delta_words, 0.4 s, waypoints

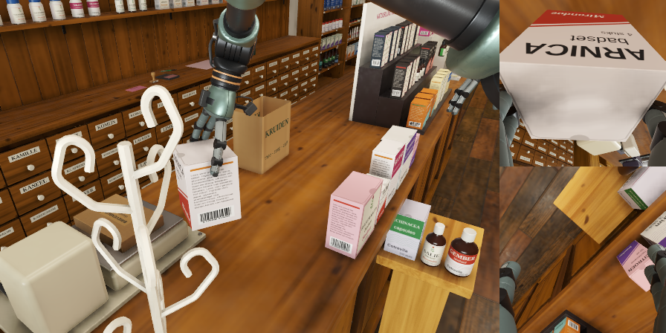R 678 362 1050, 0 100 0, -98 0 -19, 126, tips 0 -75 146, 12 74 147, -12 74 147. L -96 337 684, -29 94 -18, 39 -6 -92, 117, tips 0 67 148, 12 -67 148, -12 -66 148. Camera 584, 0 47 88, 100 1 0

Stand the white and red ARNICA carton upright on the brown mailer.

R right 1 tipaway 0 L left 116 up 36 away 21 cw 28 tipright 1 close 15t500485503i500513503m500513503
